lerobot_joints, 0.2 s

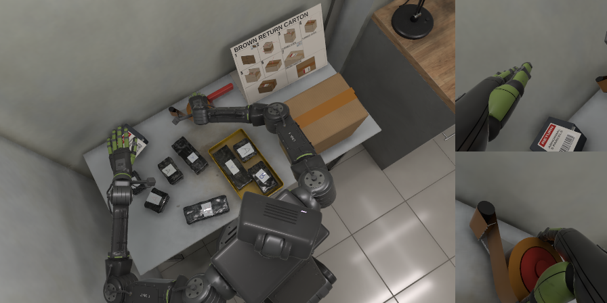R joints 64 25 -83 65 32 -65 80, 638 -190 63, 1 1 -100, 90 -43 1, 96, tips 16 -3 125, 21 113 119, 4 114 121, -13 111 119, -28 108 100. L joints 51 43 -54 98 43 -37 22, 610 134 236, 40 -24 -89, -77 44 -46, 30, tips 56 -104 74, 26 -144 97, 4 -153 102, -18 -145 97, -40 -123 85. Torso joints 457. Base. Camera 39 53 1482, 25 -15 -96, -67 -74 -6
{"right_j1.pos": 63.6, "right_j2.pos": 24.5, "right_j3.pos": -82.9, "right_j4.pos": 64.9, "right_j5.pos": 31.8, "right_j6.pos": -64.7, "right_j7.pos": 80.3, "right_grip.pos": 100, "right_thumb_x.pos": 16.1, "right_thumb_y.pos": -3.5, "right_thumb_z.pos": 125.2, "right_index_x.pos": 21.0, "right_index_y.pos": 112.6, "right_index_z.pos": 119.3, "right_middle_x.pos": 3.6, "right_middle_y.pos": 114.0, "right_middle_z.pos": 120.7, "right_ring_x.pos": -12.8, "right_ring_y.pos": 110.8, "right_ring_z.pos": 119.2, "right_little_x.pos": -28.4, "right_little_y.pos": 107.9, "right_little_z.pos": 99.9, "left_j1.pos": 50.6, "left_j2.pos": 43.5, "left_j3.pos": -53.7, "left_j4.pos": 98.5, "left_j5.pos": 43.3, "left_j6.pos": -37.5, "left_j7.pos": 22.1, "left_grip.pos": 31, "left_thumb_x.pos": 55.9, "left_thumb_y.pos": -103.5, "left_thumb_z.pos": 74.0, "left_index_x.pos": 26.3, "left_index_y.pos": -143.6, "left_index_z.pos": 97.3, "left_middle_x.pos": 4.2, "left_middle_y.pos": -152.9, "left_middle_z.pos": 101.9, "left_ring_x.pos": -17.6, "left_ring_y.pos": -145.2, "left_ring_z.pos": 97.3, "left_little_x.pos": -39.9, "left_little_y.pos": -122.8, "left_little_z.pos": 85.1, "t1.pos": 457.0, "forward.pos": 0.0, "left.pos": 0.0, "turn_left.pos": 0.0}

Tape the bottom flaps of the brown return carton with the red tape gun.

{"right_j1.pos": 65.2, "right_j2.pos": 27.3, "right_j3.pos": -81.7, "right_j4.pos": 72.1, "right_j5.pos": 32.5, "right_j6.pos": -69.9, "right_j7.pos": 80.7, "right_grip.pos": 90, "right_thumb_x.pos": 14.3, "right_thumb_y.pos": 28.7, "right_thumb_z.pos": 127.2, "right_index_x.pos": 20.0, "right_index_y.pos": 96.8, "right_index_z.pos": 124.4, "right_middle_x.pos": 4.5, "right_middle_y.pos": 101.9, "right_middle_z.pos": 122.6, "right_ring_x.pos": -11.7, "right_ring_y.pos": 103.3, "right_ring_z.pos": 121.2, "right_little_x.pos": -28.3, "right_little_y.pos": 108.1, "right_little_z.pos": 100.0, "left_j1.pos": 50.5, "left_j2.pos": 43.5, "left_j3.pos": -53.7, "left_j4.pos": 98.5, "left_j5.pos": 43.3, "left_j6.pos": -37.5, "left_j7.pos": 22.1, "left_grip.pos": 31, "left_thumb_x.pos": 55.9, "left_thumb_y.pos": -103.6, "left_thumb_z.pos": 73.9, "left_index_x.pos": 26.3, "left_index_y.pos": -143.7, "left_index_z.pos": 97.4, "left_middle_x.pos": 4.2, "left_middle_y.pos": -152.6, "left_middle_z.pos": 102.2, "left_ring_x.pos": -17.6, "left_ring_y.pos": -144.8, "left_ring_z.pos": 97.7, "left_little_x.pos": -39.9, "left_little_y.pos": -122.5, "left_little_z.pos": 85.1, "t1.pos": 457.1, "forward.pos": -0.1, "left.pos": 0.0, "turn_left.pos": 0.0}
